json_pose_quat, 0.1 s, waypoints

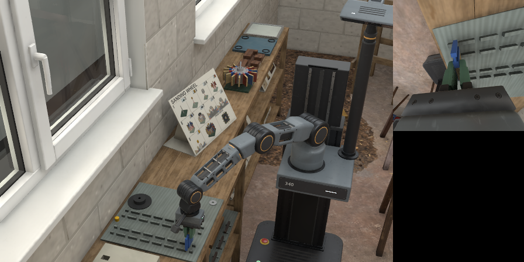R 582 -353 82, 1 0 -100, -2 -100 0, 9. Base. Camera 1963 121 1437, -81 -26 -53, -31 95 0
{"arm": {"position": [0.582, -0.353, 0.082], "rotation": [0.001, 1.000, -0.011, 0.007], "gripper": 0.009}, "base": [0.000, 0.000, 0.000]}

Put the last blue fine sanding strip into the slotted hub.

{"arm": {"position": [0.538, -0.356, 0.096], "rotation": [0.000, 1.000, -0.010, 0.006], "gripper": 0.000}}
